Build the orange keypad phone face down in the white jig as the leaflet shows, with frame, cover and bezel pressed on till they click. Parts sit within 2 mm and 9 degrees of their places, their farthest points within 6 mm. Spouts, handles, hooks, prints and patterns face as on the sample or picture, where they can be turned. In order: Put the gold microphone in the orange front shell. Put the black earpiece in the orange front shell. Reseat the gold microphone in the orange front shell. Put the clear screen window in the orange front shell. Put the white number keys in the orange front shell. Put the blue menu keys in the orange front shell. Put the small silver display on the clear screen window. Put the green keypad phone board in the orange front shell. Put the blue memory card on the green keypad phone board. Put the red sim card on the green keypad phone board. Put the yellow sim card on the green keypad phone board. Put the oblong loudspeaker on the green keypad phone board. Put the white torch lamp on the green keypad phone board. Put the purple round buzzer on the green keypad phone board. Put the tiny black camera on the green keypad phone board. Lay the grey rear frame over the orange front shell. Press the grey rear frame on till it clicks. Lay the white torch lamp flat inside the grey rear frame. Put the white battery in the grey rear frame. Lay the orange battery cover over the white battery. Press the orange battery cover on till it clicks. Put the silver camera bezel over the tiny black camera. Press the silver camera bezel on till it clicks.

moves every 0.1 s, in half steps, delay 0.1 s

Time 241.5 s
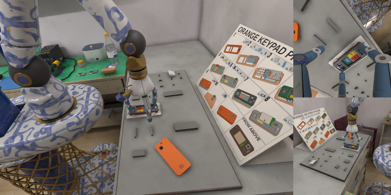C539 R486603354499600499468501595100t500442646i550529647m450529647e435476362

R502496501505510505500
R503492503509520510500
R505490505512528516500
R508486506516540525500
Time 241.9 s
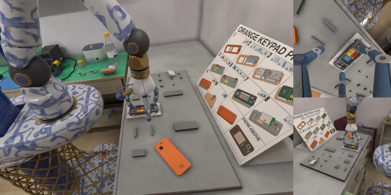C539 R486601355492600506482493598100t500442646i550529647m450529647e437478361

R510484508517550531500e542524496
R512486509517552537500
R511488510515550538500
R508492508512542532500
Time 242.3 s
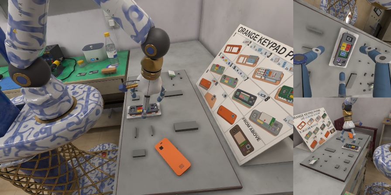C539 R488598357473593524524483596100t500442646i550529647m450529647e447484360

R506498507508530527500
R505502503505520519500
R504504501503512512500
R500502502501506504500
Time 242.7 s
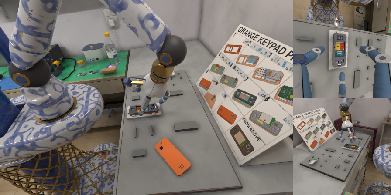C539 R489598358464587533542484589100t500442646i550529647m450529647e453489358

hold
R500500500500500500500
hold
hold
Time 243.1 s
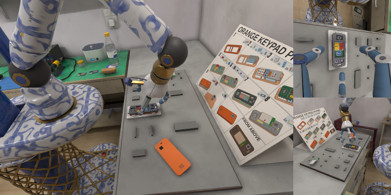C539 R489598358464587533543484589100t500442646i550529647m450529647e453489358

R500498500496502499500
R502496501491506498500
R507492503487514497500
R513488503480520494500
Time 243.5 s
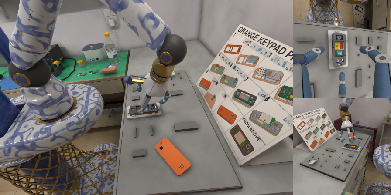C539 R490597359467590529548489587100t500442646i550529647m450529647e452487360

R517488504471528490500
R520488506464538486500
R525490509459546481500
R527494510458550477500
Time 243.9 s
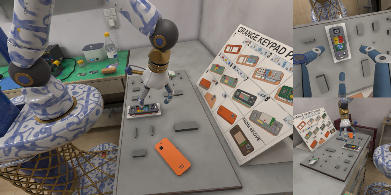C539 R495595359483598512570504572100t500442646i550529647m450529647e444482368

R529498510459552473500
R528502508462554470500e467494563
R528506508466554467500e472504572
R528508508467554463500e476512582
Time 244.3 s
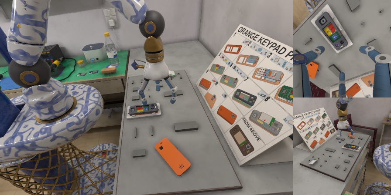C539 R503595360505599485593501537100t500442646i550529647m450529647e437481381

R527512508472548461500e481522585
R522516507477542464500e485532588
R517516504483532471500e490536580
R513516503488524476500
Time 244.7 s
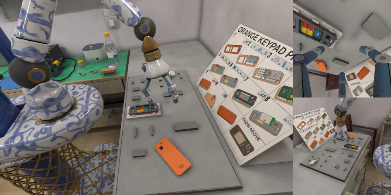C539 R508597361523591465597479509100t500442646i550529647m450529647e434487399

R509514502492516483500
R506510501495508489500
hold
hold
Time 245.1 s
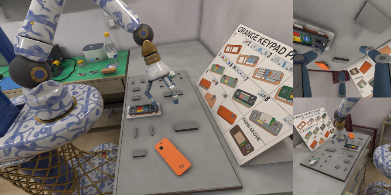C539 R510598361528587459595470502100t500442646i550529647m450529647e433491405

hold
R500502498
R500504498
R500504498500502500500
R500504500
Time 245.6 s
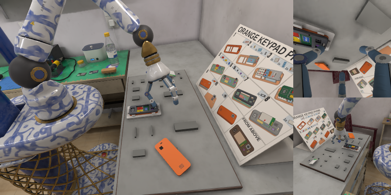C539 R510599361528587459595470502100t500442646i550529647m450529647e434491406

R500502500
hold
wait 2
R498500500
hold
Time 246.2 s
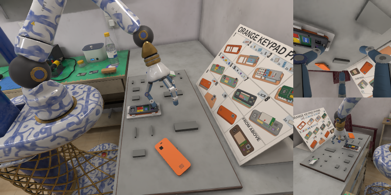C539 R510599361528587459595470501100t500442646i550529647m450529647e434491406

R500502500
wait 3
R502502500
Rt500500501
hold
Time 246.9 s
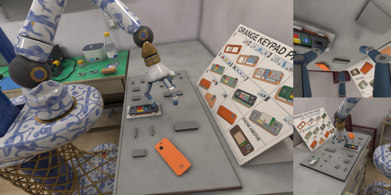C539 R510600361528587459596470501100t500442646i550529647m450529647e434491406

R500502500
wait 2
R502500500
hold
R502500500t500501500
R504500499
R504502499
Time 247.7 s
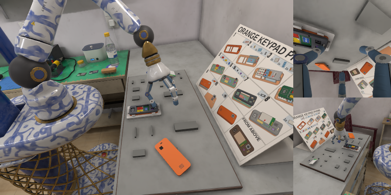C539 R510599361528587459595470501100t500442647i550529647m450529647e434492406

R502504500
R500504500
hold
R500502500
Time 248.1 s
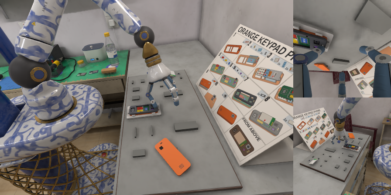C539 R511600361528587459595470501099t500443647i550529647m450529647e435492406

Rt500499500
hold
Rt500499499
hold
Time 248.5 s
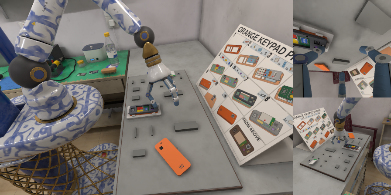C539 R511600361528587459595470501099t500443647i550529647m450529647e435492406

hold
Rt500498500
hold
hold
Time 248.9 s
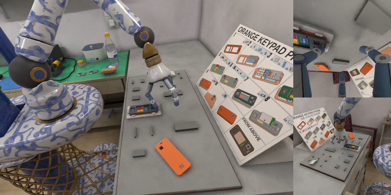C539 R511600361528587459595470501099t500443646i550529647m450529647e435492406

hold
hold
hold
R500500500t500498501
R502500500
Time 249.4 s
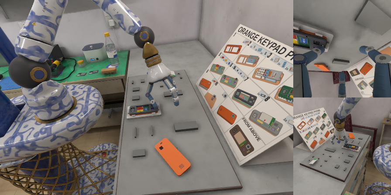C539 R511600361528587459595470501099t500442646i550529647m450529647e435492406

hold
R502500500
hold
R502500500
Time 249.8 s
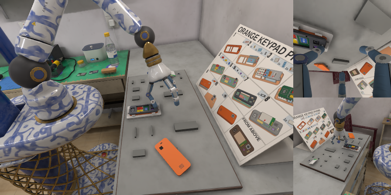C539 R511600361528587459595470501100t500441647i550529647m450529647e435492406

hold
hold
Rt500500499
hold
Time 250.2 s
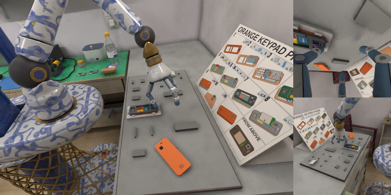C539 R511600361528587459595470501101t500441647i550529647m450529647e435492406

Rt500501499
Rt500501500
hold
hold
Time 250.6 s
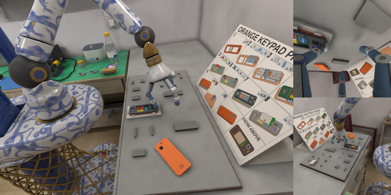C539 R511600361528587459595470501100t500441646i550529647m450529647e435492406

hold
hold
hold
Rt500501501
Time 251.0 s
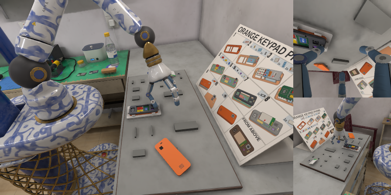C539 R511600361528587459595470501100t500441646i550529647m450529647e435492406

hold
hold
Rt500501500
Rt500502500
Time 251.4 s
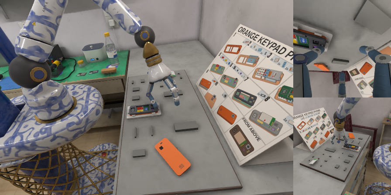C539 R511600361528587459595470501100t500442647i550529647m450529647e435492406

hold
hold
Rt500502499
hold
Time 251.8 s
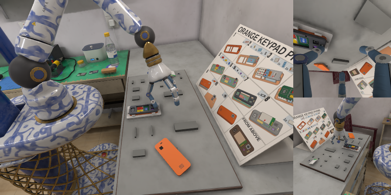C539 R511600361528587459595470501100t500442647i550529647m450529647e435492406

hold
hold
hold
hold
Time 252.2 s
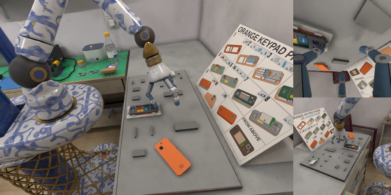C539 R511600361528587459595470501100t500442646i550529647m450529647e435492406

hold
Rt500502501
hold
hold
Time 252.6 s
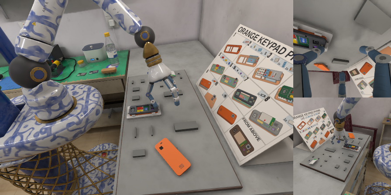C539 R511600361528587459595470501100t500442646i550529647m450529647e435492406

hold
hold
hold
hold
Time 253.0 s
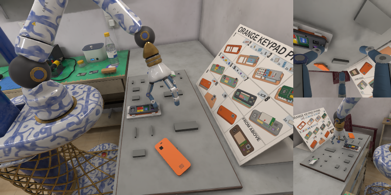C539 R511600361528587459595470501100t500442647i550529647m450529647e435492406

hold
hold
Rt500503500
hold
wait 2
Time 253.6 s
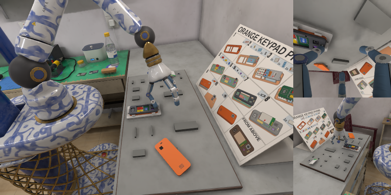C539 R511600361528587459595470501100t500442647i550529647m450529647e435492406

hold
hold
hold
hold
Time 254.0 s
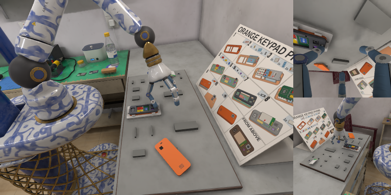C539 R511600361528587459595470501100t500442647i550529647m450529647e435492406

Rt500503499
hold
hold
hold
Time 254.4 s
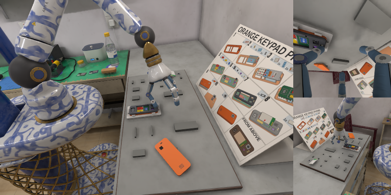C539 R511600361528587459595470501100t500442646i550529647m450529647e435492406

hold
Rt500503501
Rt500500501
Rt500498501
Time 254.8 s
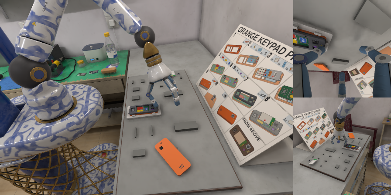C539 R511600361528587459595470501098t500444646i550529647m450529647e435492406

Rt500498500
R498496500
R498494500t500499500
R498492499
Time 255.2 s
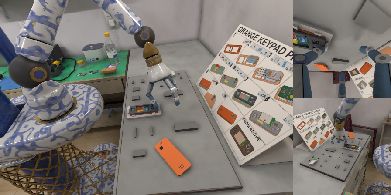C539 R511600361528587459595470501099t500443647i550529647m450529647e434492406

R498492499
R496492499
R495492497
hold
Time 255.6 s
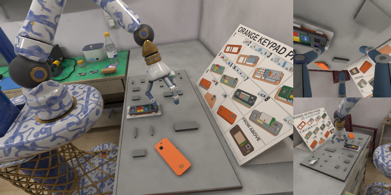C539 R510598361528587459595470501100t500442647i550529647m450529647e433491405

hold
hold
R501498506500504500500
R504496516502508500500
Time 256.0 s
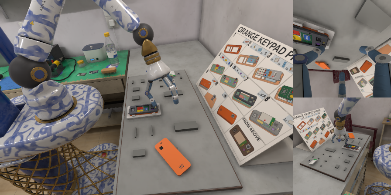C539 R510597361527587459595470500100t500442647i550529647m450529647e433491405

R505492532505516497500
R508488545509524494500
R511484563512536491500
R515482581514546491500
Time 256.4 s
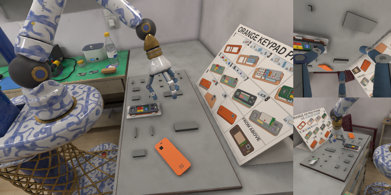C539 R512595371524588460592466480100t500442647i550529647m450529647e431493410

R518482594516552488500
R520484602516558488500
R521488606516562488500
R521494608514564489500
